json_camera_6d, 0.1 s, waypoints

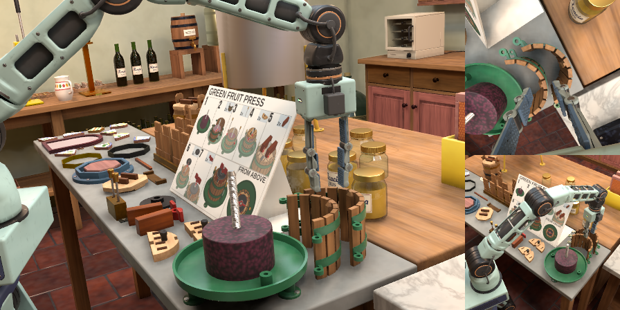R 181 41 1018, 9 96 27, 97 -15 19, 43. Base. Camera 493, -9 -96 -27
{"arm": {"position": [0.181, 0.041, 1.018], "rotation": [-0.226, -0.244, 0.943, 0.970, -0.150, 0.193], "gripper": 0.043}, "base": [0.000, 0.000, 0.000]}

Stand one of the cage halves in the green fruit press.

{"arm": {"position": [0.182, 0.051, 1.021], "rotation": [-0.226, -0.244, 0.943, 0.970, -0.150, 0.193], "gripper": 0.043}, "base": [0.000, 0.000, 0.000]}
